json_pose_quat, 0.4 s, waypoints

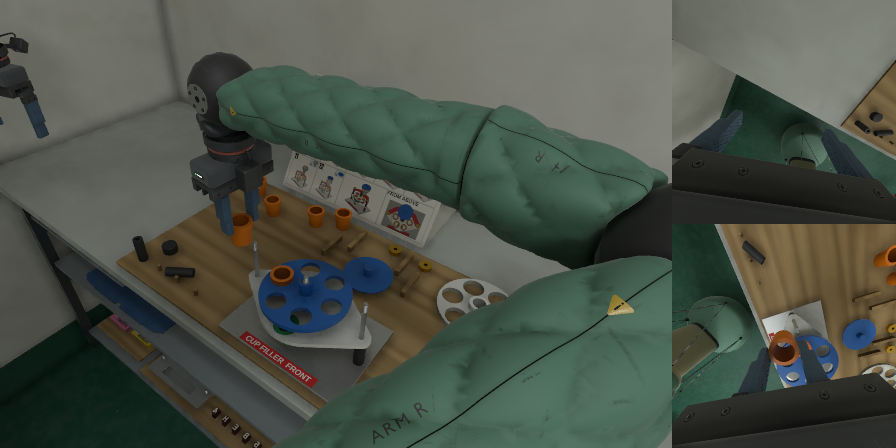R 622 -149 230, 1 1 -100, 93 -36 1, 39. L 714 404 238, 0 0 -100, 0 -100 0, 110. Base. Camera 167 -450 647, 75 24 -62, 33 -94 4
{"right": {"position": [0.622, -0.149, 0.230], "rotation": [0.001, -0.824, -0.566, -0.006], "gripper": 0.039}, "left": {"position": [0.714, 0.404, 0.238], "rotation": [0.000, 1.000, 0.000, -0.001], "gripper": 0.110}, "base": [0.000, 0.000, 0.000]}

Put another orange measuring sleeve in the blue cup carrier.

{"right": {"position": [0.572, -0.264, 0.187], "rotation": [0.000, -0.838, -0.546, -0.003], "gripper": 0.033}, "left": {"position": [0.713, 0.404, 0.238]}}
